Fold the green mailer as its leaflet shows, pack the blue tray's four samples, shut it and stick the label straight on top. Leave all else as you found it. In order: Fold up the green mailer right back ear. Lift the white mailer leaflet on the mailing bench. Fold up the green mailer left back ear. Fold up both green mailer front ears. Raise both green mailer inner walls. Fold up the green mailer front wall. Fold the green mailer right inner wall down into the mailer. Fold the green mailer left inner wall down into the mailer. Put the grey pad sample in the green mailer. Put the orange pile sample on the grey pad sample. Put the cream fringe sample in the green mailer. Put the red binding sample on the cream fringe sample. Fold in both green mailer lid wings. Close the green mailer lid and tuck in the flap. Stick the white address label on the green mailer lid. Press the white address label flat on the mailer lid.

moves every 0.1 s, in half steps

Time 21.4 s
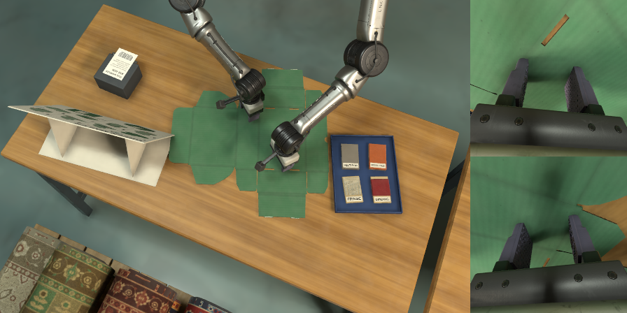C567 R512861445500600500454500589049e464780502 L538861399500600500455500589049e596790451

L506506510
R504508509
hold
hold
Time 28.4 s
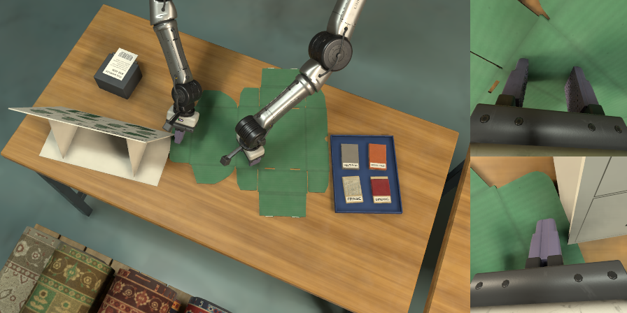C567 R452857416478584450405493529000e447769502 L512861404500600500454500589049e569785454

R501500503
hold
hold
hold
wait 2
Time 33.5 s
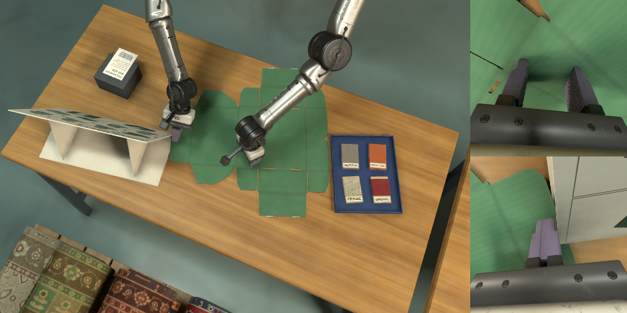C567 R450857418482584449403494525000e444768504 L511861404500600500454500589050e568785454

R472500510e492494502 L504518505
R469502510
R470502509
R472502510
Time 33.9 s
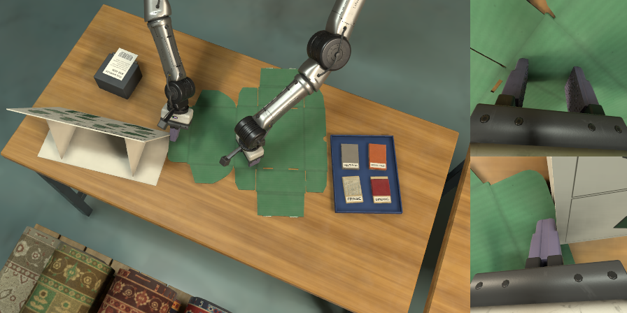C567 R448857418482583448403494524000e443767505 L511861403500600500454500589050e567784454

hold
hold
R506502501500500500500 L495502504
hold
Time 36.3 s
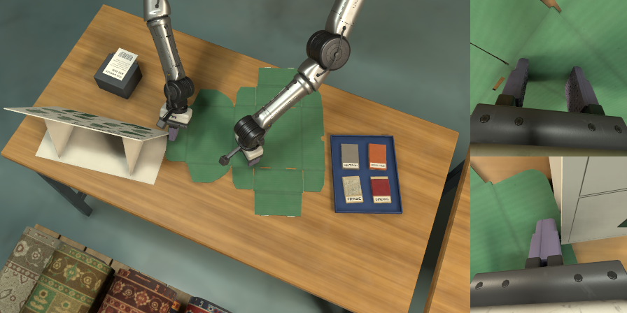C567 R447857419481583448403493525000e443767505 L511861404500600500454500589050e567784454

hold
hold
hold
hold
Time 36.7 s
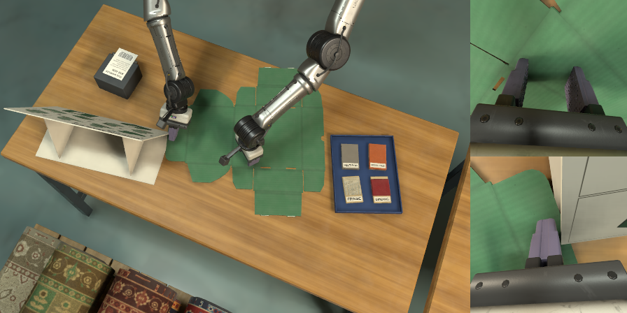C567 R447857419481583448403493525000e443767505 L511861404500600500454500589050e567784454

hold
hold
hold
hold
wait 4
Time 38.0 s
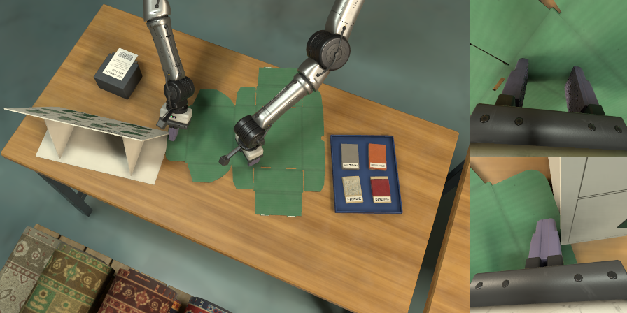C567 R447857419481583448403493525000e443767505 L511861404500600500454500589050e567784454

hold
hold
hold
hold
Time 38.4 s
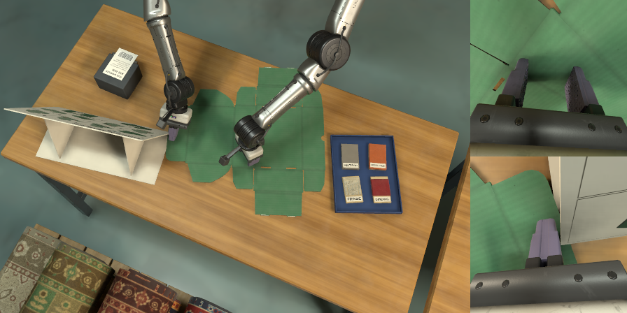C567 R447857419481583448403493525000e443767505 L511861404500600500454500589050e567784454

hold
hold
hold
hold
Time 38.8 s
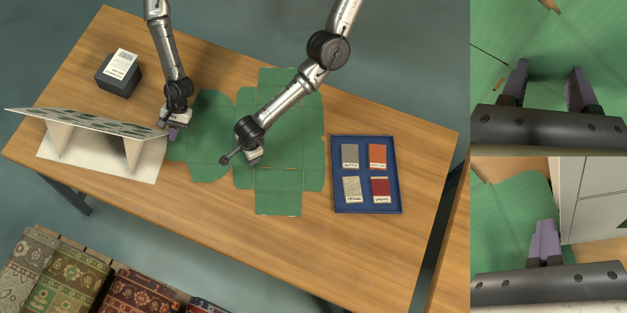C567 R447857419481583448403493525000e443767505 L511861404500600500454500589050e567784454

hold
hold
hold
hold
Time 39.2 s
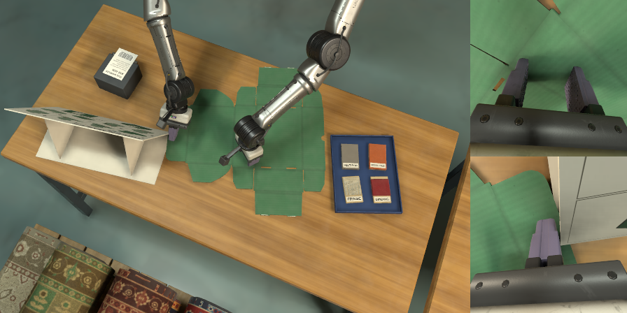C567 R447857419481583448403493525000e443767505 L511861404500600500454500589050e567784454

hold
hold
hold
hold
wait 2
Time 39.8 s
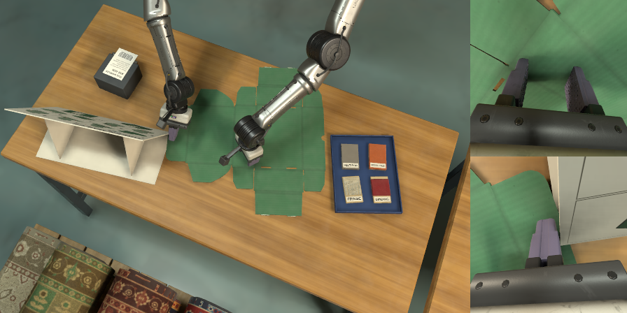C567 R447857419481583448403493525000e443767505 L511861404500600500454500589050e567784454

hold
hold
hold
hold
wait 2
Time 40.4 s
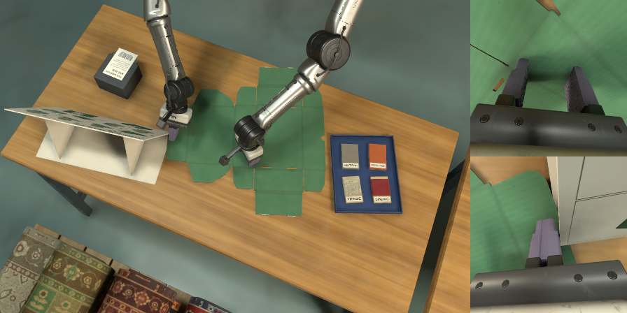C567 R447857419481583448403493525000e443767505 L511861404500600500454500589050e567784454

hold
hold
hold
R504494505
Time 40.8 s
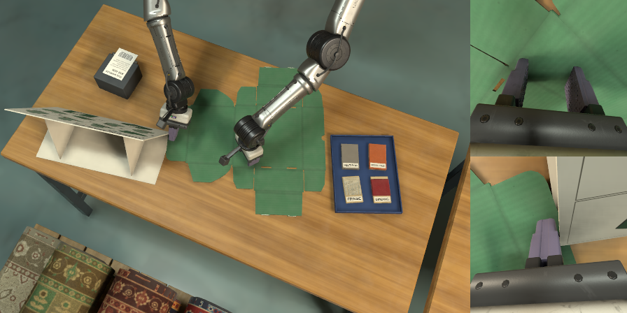C567 R447857419481583448403493525000e443767505 L511861404500600500454500589050e567784454

R511486508
R522476514 L502506501
R531470519501502498540
R540476527503512495540 L502508501
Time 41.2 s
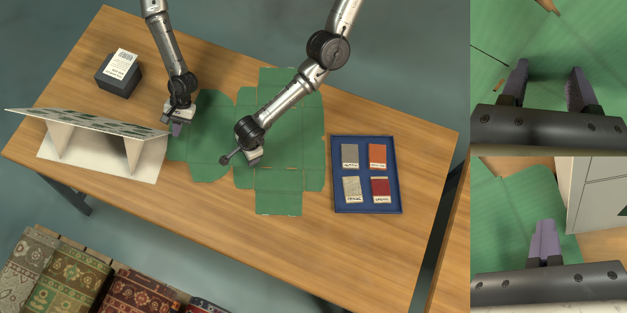C567 R451853421481584448403494525000e439765507 L511861404500600500454500589050e567784454

R545490534504522489540
R552502538505528487540e499508506 L502510501
R551504539506532485540e503510504
R553504540506534485532e504514505
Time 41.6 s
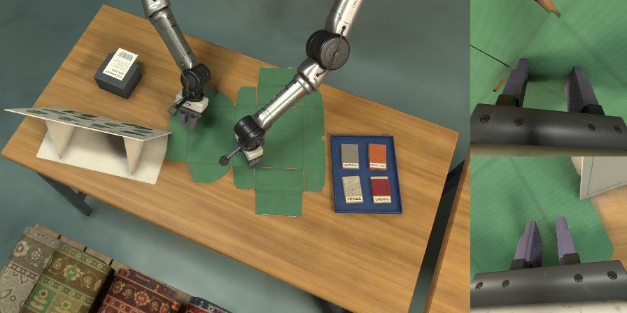C567 R461852429479587455410501543026e438766508 L511861404500600500454500589049e567784454

R552506542507534483500e505518507
R552506542509534484500
R553504540509534484500
R555506541506534485500
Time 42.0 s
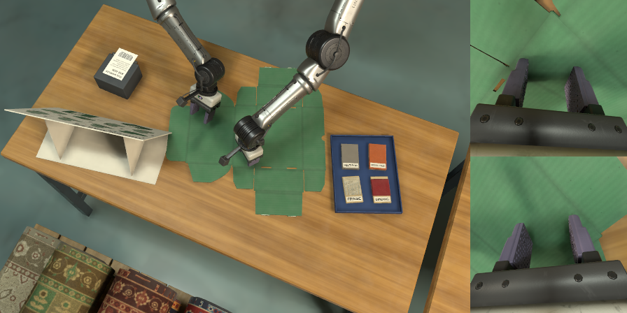C567 R472853437479591465423507564049e439770510 L510861404500600500454500589049e567784454

R553506540506534485500
R554506543507534483500e512522507
R553504540507534483500e511518504
R555504541506534485500
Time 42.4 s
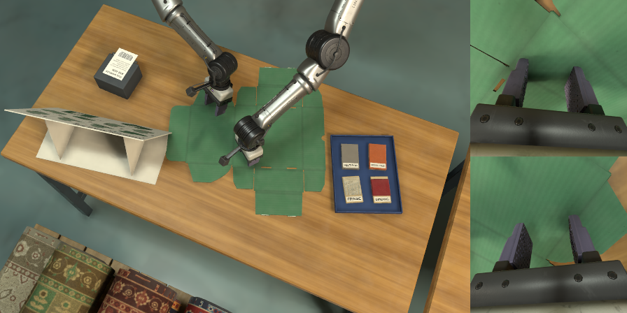C567 R483854446483595474443512581049e441774512 L510861404500600500454500589049e567784454

R555504541508534486500
R557506542509534484500
R553504540507534483500
R553504540506534485500e516526513
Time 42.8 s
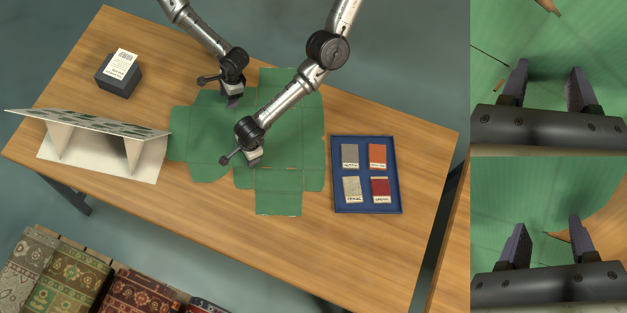C567 R495854454488598483466512593049e444780514 L510861404500600500454500589049e567784454

R555504541506534485500e517524511
R556504540506534485500
R555506541507534483500
R551510537508532486500
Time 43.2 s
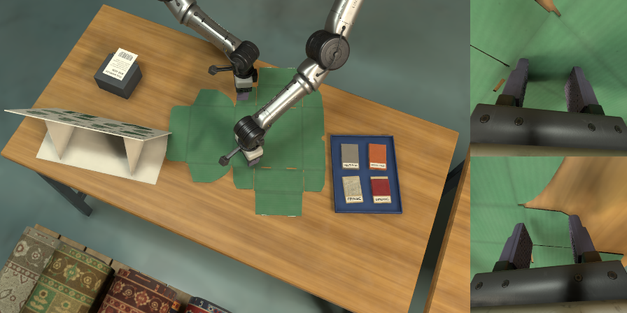C567 R506855462495599489491511599049e448786518 L510861404500600500454500589049e567784454

R544516531507526488500
R527524517504516493500
R508530507
R500526500
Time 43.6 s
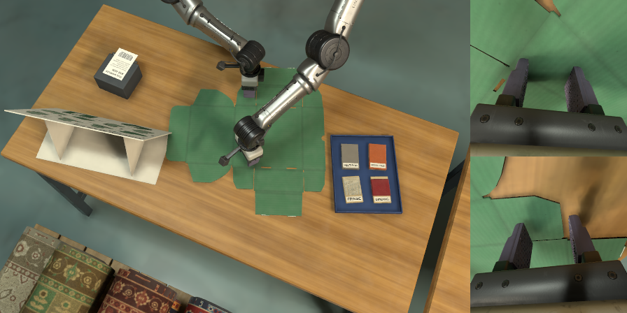C567 R512860466500600493505507600049e452791520 L510861404500600500454500589049e567784454

R500516500
hold
hold
hold
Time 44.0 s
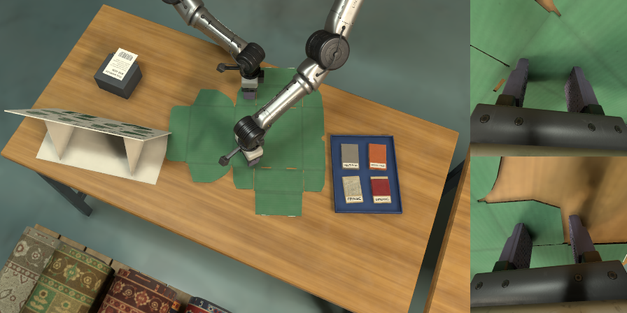C567 R512861466500600493504507600049e453792521 L510861403500600500454500589049e567784454

hold
hold
hold
hold
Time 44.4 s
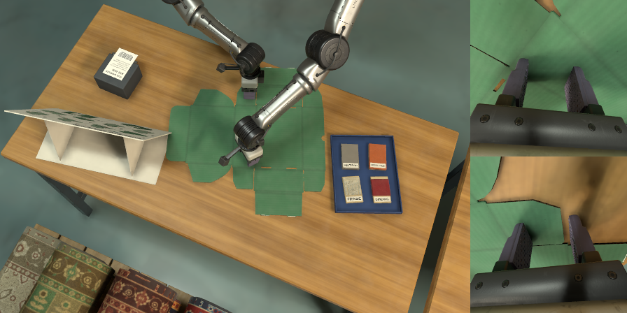C567 R512861466500600493504507600049e453792521 L510861403500600500454500589049e567784454

hold
hold
R499502497
R498500495e497494494
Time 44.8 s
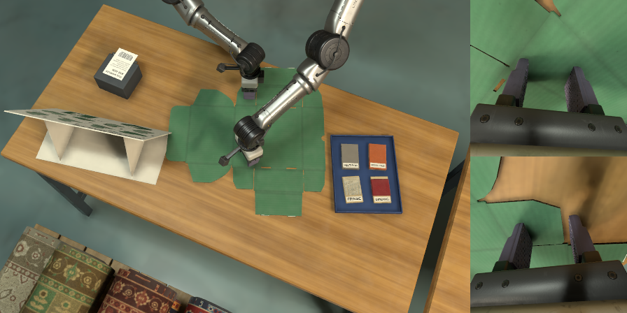C567 R512861466500600493504507600050e453792521 L510861403500600500454500589049e567784454

R499500490e499492490
R498500487
R501500489
R500500491
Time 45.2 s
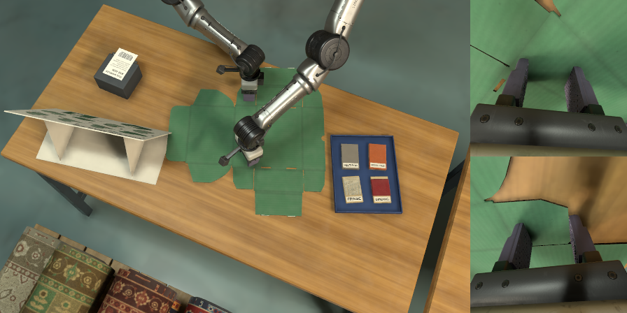C567 R512861464500600493504507600050e453791519 L510861403500600500454500589049e567784454

R499498490498500499500
hold
R500494491
R499490493
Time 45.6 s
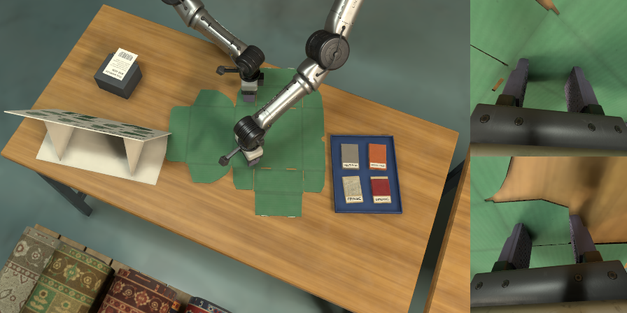C567 R512861464500600493504507600051e454790518 L510861403500600500454500589049e567784454

R499482493
R499476493
R499472490497500501500
R498470487496500500500
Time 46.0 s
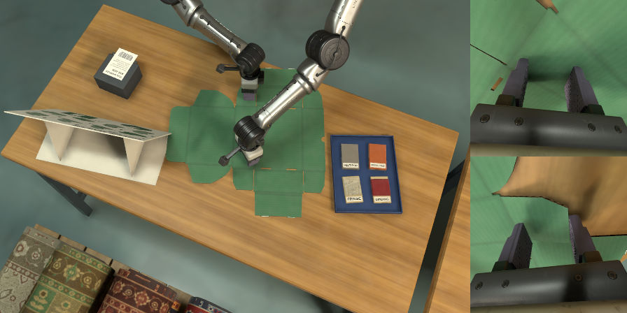C567 R512858463500600493504507600050e452789518 L510861404500600500454500589049e567784454

R498466483493500501500
R499468486490500501500
R500486509486500501500
R501508535481500501500e477510533
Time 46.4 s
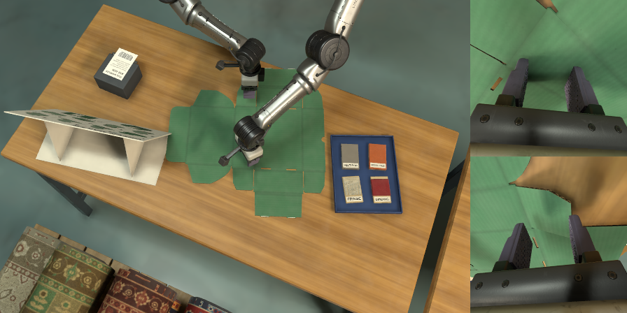C567 R512851461500599486504514599049e450788518 L510861403500600500454500589049e567784454

R502528542479500500500e483516539
R501536528481500501500
R500534512488500500500
R500526500
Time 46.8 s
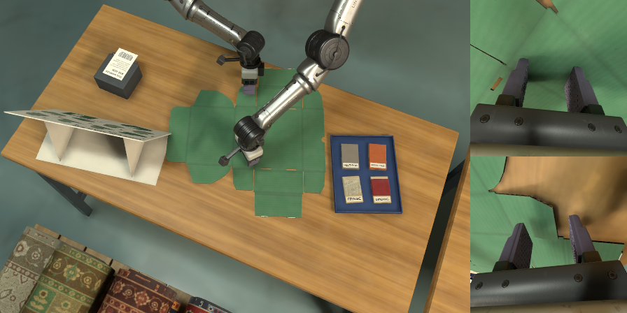C567 R512858467499597475504526597049e448792525 L510861403500600500454500589049e567784454

R500512491
R500504487
R500500484
R499498486
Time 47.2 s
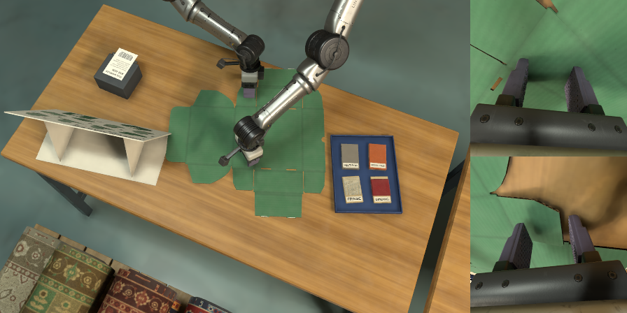C567 R512859465499597474504526596049e450792524 L510861403500600500454500589049e567784454

R500488491
R501476494
R500462488e490484485
R497454480e489478478
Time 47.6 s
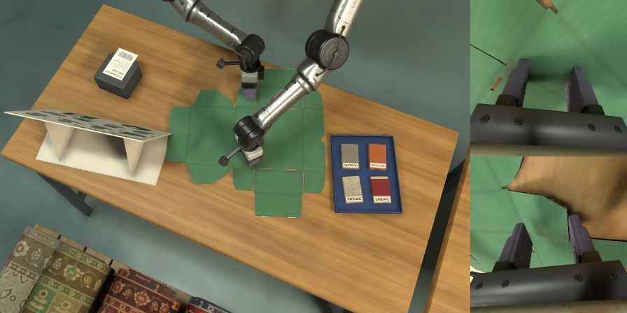C567 R512855463499597474504526597050e449790522 L510861403500600500454500589049e567784454

R499450465496500500500e494476474
R497450451493500501500
R498456437486500501500
R497466430481500501500
